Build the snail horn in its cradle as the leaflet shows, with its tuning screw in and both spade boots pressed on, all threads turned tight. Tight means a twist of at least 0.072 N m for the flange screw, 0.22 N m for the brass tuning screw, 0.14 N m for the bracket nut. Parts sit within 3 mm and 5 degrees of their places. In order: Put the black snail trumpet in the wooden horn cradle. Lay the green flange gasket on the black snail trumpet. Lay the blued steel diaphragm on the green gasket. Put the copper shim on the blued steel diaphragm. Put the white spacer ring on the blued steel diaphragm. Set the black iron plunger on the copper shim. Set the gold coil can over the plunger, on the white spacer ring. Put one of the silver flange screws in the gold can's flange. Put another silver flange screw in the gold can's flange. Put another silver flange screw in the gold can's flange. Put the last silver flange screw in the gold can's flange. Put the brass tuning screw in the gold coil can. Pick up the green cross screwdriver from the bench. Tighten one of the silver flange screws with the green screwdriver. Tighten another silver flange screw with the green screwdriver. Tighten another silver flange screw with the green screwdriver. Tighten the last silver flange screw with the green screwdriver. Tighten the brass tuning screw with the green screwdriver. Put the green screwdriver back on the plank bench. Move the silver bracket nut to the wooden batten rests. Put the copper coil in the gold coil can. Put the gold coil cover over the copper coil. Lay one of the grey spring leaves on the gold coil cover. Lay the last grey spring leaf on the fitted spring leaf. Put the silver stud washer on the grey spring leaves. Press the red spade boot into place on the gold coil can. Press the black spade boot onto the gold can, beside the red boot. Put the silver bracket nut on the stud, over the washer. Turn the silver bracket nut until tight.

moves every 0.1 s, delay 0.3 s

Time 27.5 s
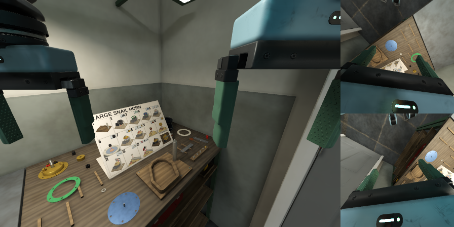C520 R529523282500600500400500500110e597501267 L451528291501600500400501499110e389510265

hold
B501499501
B502497505
B504493509
B506490514
B507487519
B509484523
B512480527
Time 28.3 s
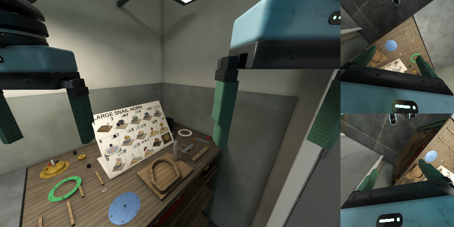C520 R529523282500600500400500500110e597501267 L451528291501600500400501499110e389511265

B514478531
B515475535
B516473539
B518471542
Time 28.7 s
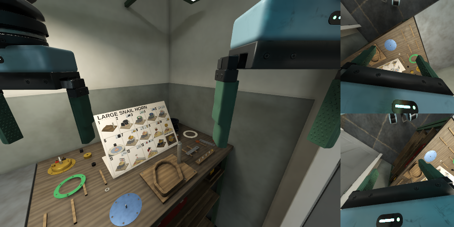C520 R529523282500600500400500500110e597501268 L451528291501600500400501499110e389511265

B519469545
B520467548
B521465550
B522464551
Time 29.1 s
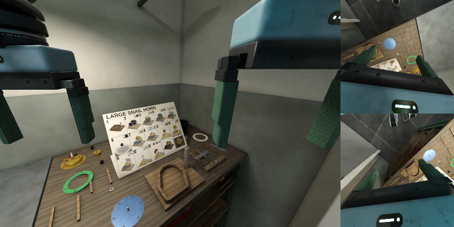C520 R529523282500600500400500500110e597501268 L451527291501600500400501499110e389511265

B524463553
B524463553
B524462554
B524462555
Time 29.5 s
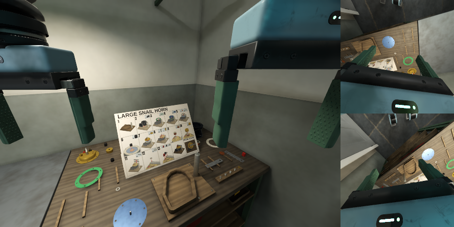C520 R529523282500600500400500500110e598501271 L451527291501600500400501499110e389511264

B524462556
B524463555
B523463553
B522464551
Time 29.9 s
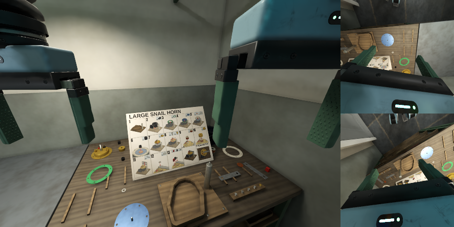C520 R529523282500600500400500500110e597501267 L451528291501600500400501499110e389511265

B522465550
B521467548
B520468546
B518470543
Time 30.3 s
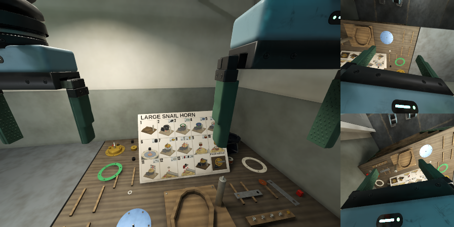C520 R529523282500600500400500500110e597501267 L451528291501600500400501499110e389510265

B516473539
B515475535
B514478532
B512480529
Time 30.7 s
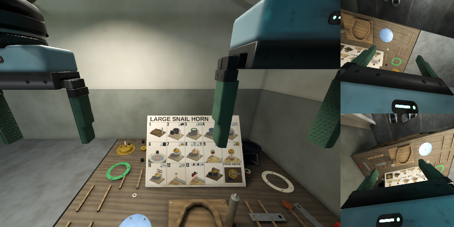C520 R529523282500600500400500500110e597501267 L451528291501600500400501499110e389510265

B510483524
B508486520
B506489516
B504492511
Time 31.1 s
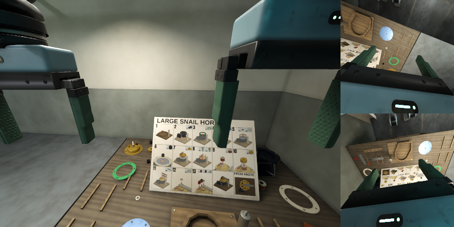C520 R529523282500600500400500500110e597501268 L451528291501600500400501499110e389510264

B503496506
hold
hold
hold
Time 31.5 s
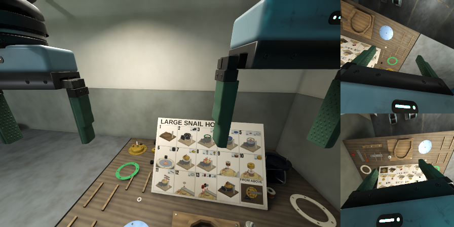C520 R529523282500600500400500500110e597501267 L451528291501600500400501499110e389510265

hold
hold
hold
hold
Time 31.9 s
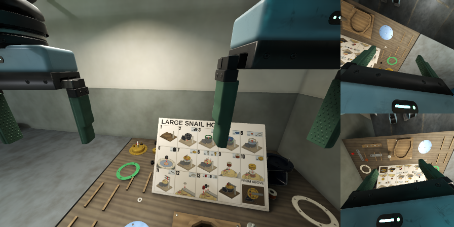C520 R529523282500600500400500500110e597501267 L451528291501600500400501499110e389510265

R510504509500508500460
R522509520500518500460
R532513530500526500460
R538516536500530500460e524513494
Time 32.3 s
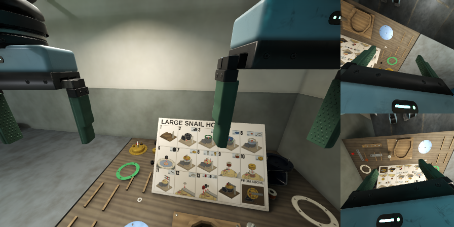C520 R529523282500600500400500500110e597501267 L451528291501600500400501499110e389510265

R542517539500533500460e524514493
R544518540500535500464e521514494
R543519540500535500500e517514496
R543520541501535500500e514514498
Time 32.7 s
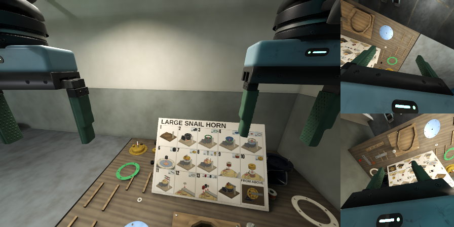C520 R544529296500600499409500541063e608508265 L451528291501600500400501499110e389511265

R543521540501535500500e511513500
R543522540500535500500e508512501
R543522540500535500500
R542524539501534499500
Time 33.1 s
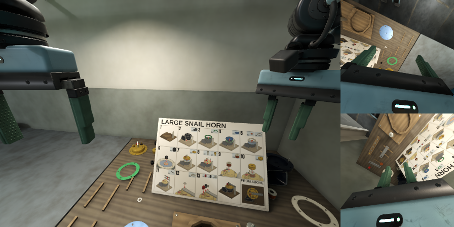C520 R560536311499600499436500577034e613512264 L451528291501600500400501499110e389511265

R541525539501534499500
R539526538500534500500
R536526536500532500500
R534528534501531499500
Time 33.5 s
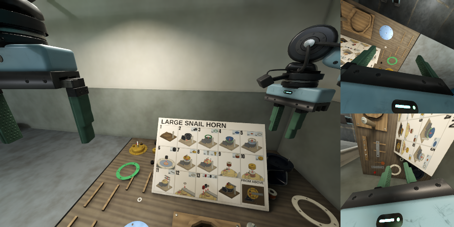C520 R579546328499600499484501599034e616517266 L451527291501600500400501499110e389510265

R534531533501532499500
R534536533501533500500
R531541531501533500500
R527544528500533500500
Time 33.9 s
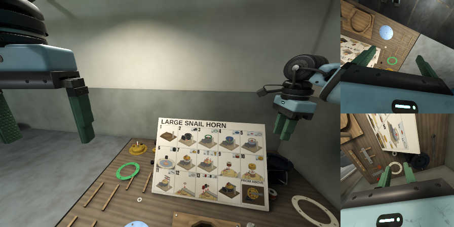C520 R595558343500600499533501595034e613523271 L451527291501600500400501499110e389510265

R519545521500531500500
R513544515501527500500
R507536509501521500500
R502525504501514500500
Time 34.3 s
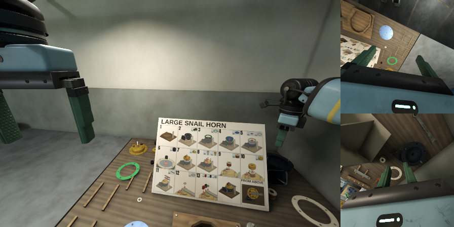C520 R609575356500600499574501567034e606532280 L451527291501600500400501499110e389510265

R499512502500507499500
hold
R499500500500500500500
hold
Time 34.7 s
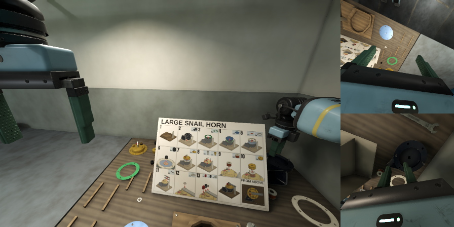C520 R613590360499600500592501540034e605540284 L451527291501600500400501499110e389510265

hold
R500509498501497500500e507499496
R500518496501495500500e513502492
R501522496500496500500e510507495
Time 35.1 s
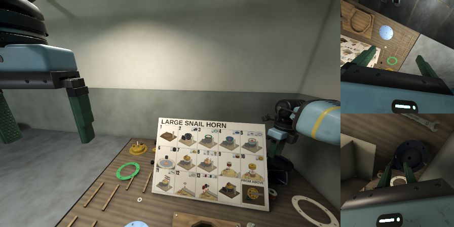C520 R613592360500600500592500538034e605541284 L451527291501600500400501499110e389510265

R500520499e503508500
R500515500
R499509500
R500505500
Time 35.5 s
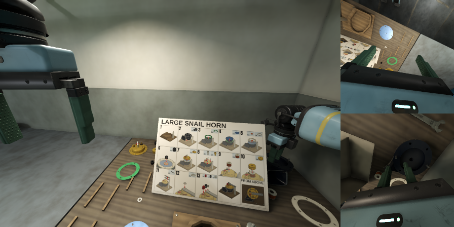C520 R613598359500600500590500543034e608542282 L451527291501600500400501499110e389510265

hold
hold
R500499500500500500466
hold
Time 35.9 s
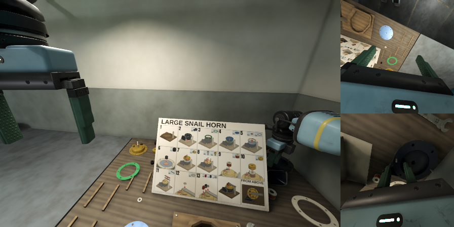C520 R613603359500600500590500543034e608544282 L451528291501600500400501499110e389511265

hold
R500500500
hold
hold
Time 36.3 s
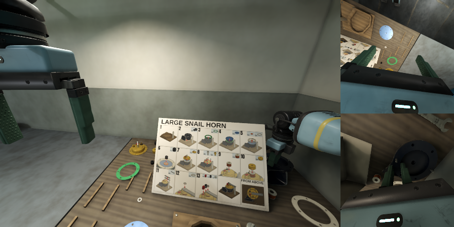C520 R613603359500600500590500543019e608544282 L451528291501600500400501499110e389510265

R499489497
R497476493
R494460487
R490450481500501500500
R487446478
R484448479500501500500
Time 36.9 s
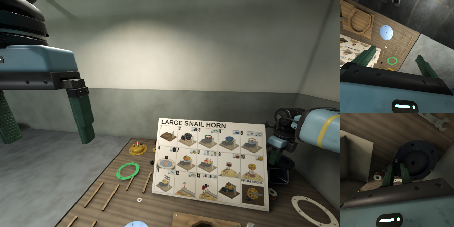C520 R613598358500600500590500543019e610541280 L451528291501600500400501499110e389510265

R481449479
R479449479e501475487
R476450477500501501500e500474486
R473451476
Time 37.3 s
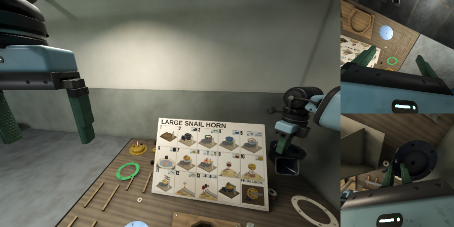C520 R608576349500600501591500542019e616531273 L451528291501600500400501499110e389511265

R470458474499501500500
R464466473
R456477471
R449487470500501500500
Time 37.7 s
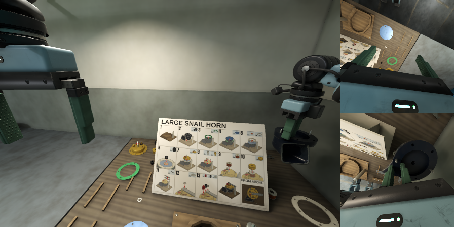C520 R597554339499600501591500540019e616520267 L451527291501600500400501499110e389510265

R445497469e496489495
R443505469e494489497
R443511468e493494503
R445514468e491501510
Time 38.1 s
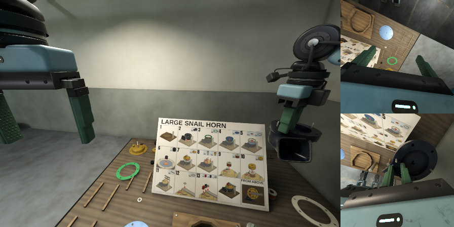C520 R579544327500600500592500539019e616514263 L451527291501600500400501499110e389510265

R445517467499501501500e489503513
R447519466e486504516
R447521464e482501516
R449524465500501500500e478504520
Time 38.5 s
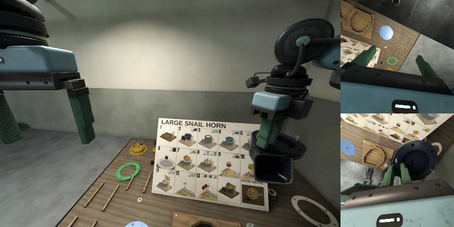C520 R555547313500600501592500539019e612512264 L451528291501600500400501499110e389511265

R451529466e475505522
R456535468499501501500e475503519
R467545471499501501500
R479553475
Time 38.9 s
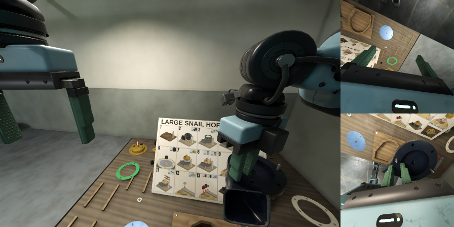C520 R533556297500600501593499538019e605512271 L451527291501600500400501499110e389510265

R491554483500501501500
R499547490
R502531495
R501516498e499503502
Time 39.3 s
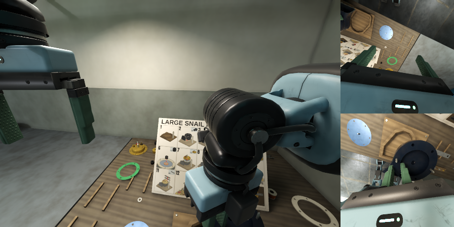C520 R519575285500600500593500536019e596515279 L451528291501600500400501499110e389510265

R500506500e498499500
hold
hold
hold
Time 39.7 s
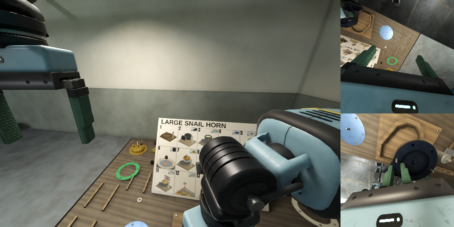C520 R519589282499600500593501536019e595521282 L451528291501600500400501499110e389510265

R496499509
R492500519500500499500
R491501523
R491502521
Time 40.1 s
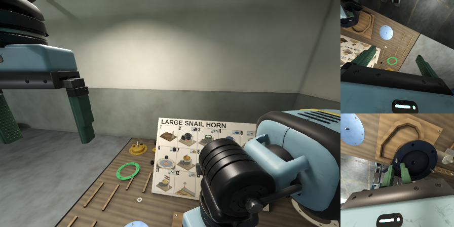C520 R519589282499600500593501536019e595521282 L451527291501600500400501499110e389510265

R495508512
R498513504
R500510500
hold
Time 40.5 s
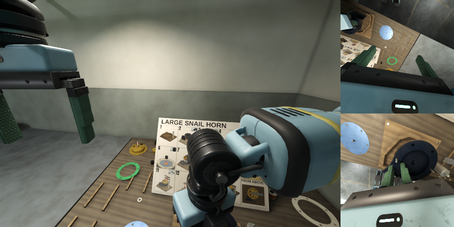C520 R515591291500600500593500536019e591523285 L451527291501600500400501499110e389510265

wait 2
R500501500
R500503500501500500500
R500505500
R500505500
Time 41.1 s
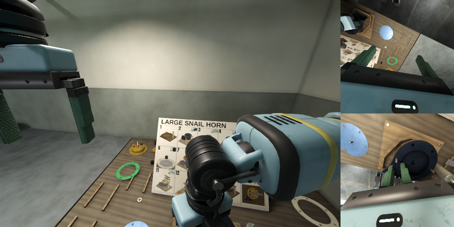C520 R515594291500600500593500536019e590525286 L451527291501600500400501499110e389510265

R500506500
R500506500
R500505500
R500505500
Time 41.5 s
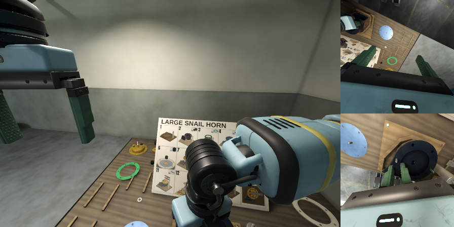C520 R515596292500600501593500536019e590525286 L451527291501600500400501499110e389510265

R500505499
R500505499
R500504500
hold
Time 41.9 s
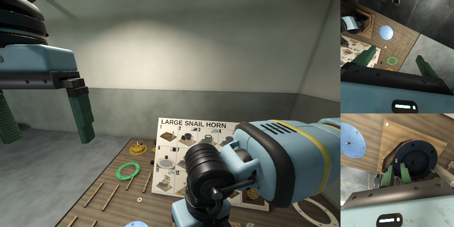C520 R515599292500600501593500536019e590527287 L451527291501600500400501499110e389510265

R500500500
hold
hold
hold
hold
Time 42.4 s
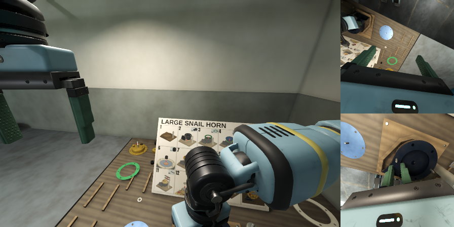C520 R515599291500600501593500536019e590527287 L451527291501600500400501499110e389510265

hold
R500499500
R500499500500500500510
R500499500500500500509
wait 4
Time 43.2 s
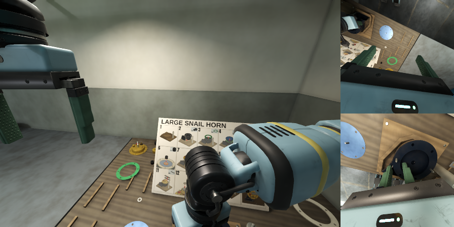C520 R515599291500600501593500536028e590527287 L451527291501600500400501499110e389510265

R500493500 L499507507500489500460
R501483501 L497515516500477500460
R504471505 L496523524500467500460
R509463511 L495528529500460500460e498505502
R519463522 L495531532500456500460e499505503
R527470532 L495531532501455500464e500506505
